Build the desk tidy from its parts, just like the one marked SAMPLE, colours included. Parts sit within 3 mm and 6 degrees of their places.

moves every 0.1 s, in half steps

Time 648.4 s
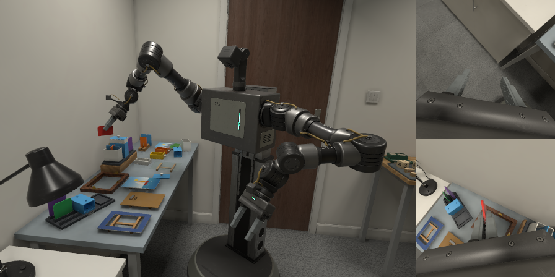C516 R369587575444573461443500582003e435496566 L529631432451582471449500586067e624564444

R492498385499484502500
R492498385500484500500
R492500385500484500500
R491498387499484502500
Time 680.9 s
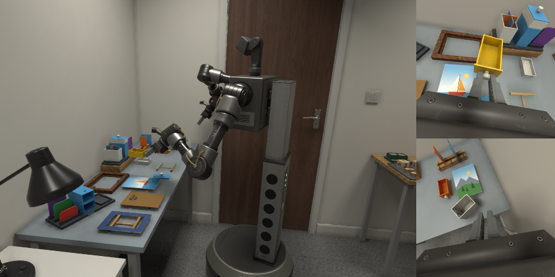C516 R484615748445582515527500596008e497518699 L418626591427565521527500596014e494615526

L484498389500508500500
L487498389499506502500
L486498390499506502500
L486498390500506500500e552464436
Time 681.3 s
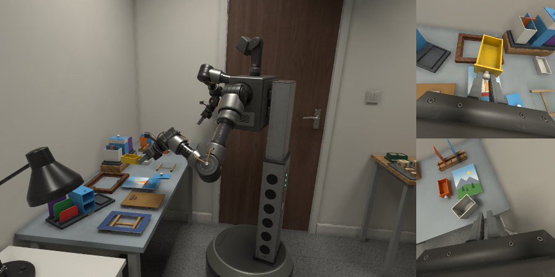C516 R484614748444582515527500596008e497518699 L415626567428564525532500595014e505606505

L485500388500506500500e549466444
L487502389500506500500e545468453
L486500390499506502500
L485500388499506502500
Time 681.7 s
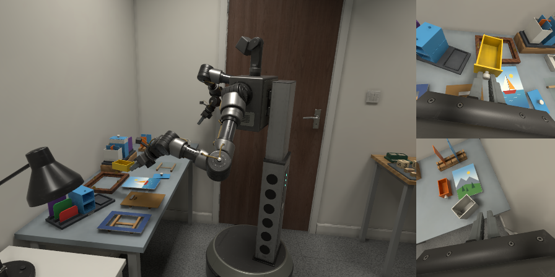C516 R484614748445582515527500596008e497518699 L412625543429564529538500593014e514598494

L486500390500506500500
L487500389500506500500
L485500388500506500500e501466474
L486500390500506500500e492464477
